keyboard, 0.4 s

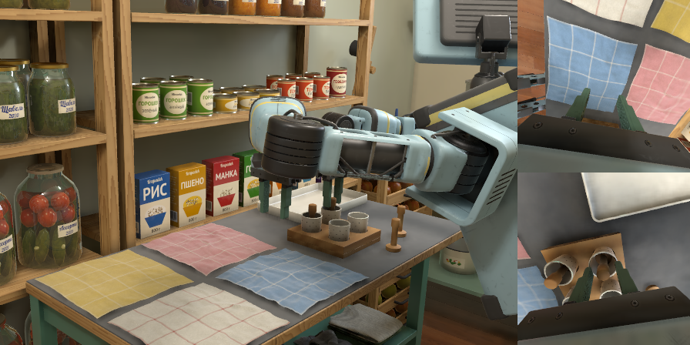R 216 481 1584, 0 100 -1, 65 1 76, 40. L 47 420 1297, 0 100 1, -75 -1 66, 49. Base. Camera 575, 1 25 97, 100 -3 0

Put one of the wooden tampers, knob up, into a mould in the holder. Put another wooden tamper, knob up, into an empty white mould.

R> d12 r37 s9 z5
